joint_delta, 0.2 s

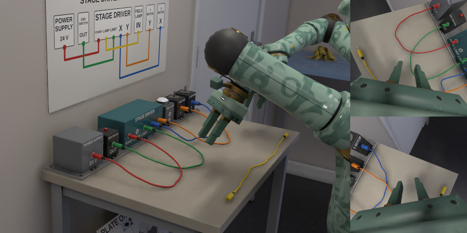R joints 132 44 -116 126 -135 113 -86, 475 -254 99, 33 -37 -87, -79 -61 -4, 32. L joints 129 17 -110 114 -127 111 -71, 478 107 98, 36 35 -86, 79 -61 8, 32. Torso joints 255. Base. Camera 30 1181 541, 43 -84 -32, -88 -47 6

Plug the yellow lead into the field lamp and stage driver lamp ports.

R514503503551524589601500 L511549504581523574586500 B500500500
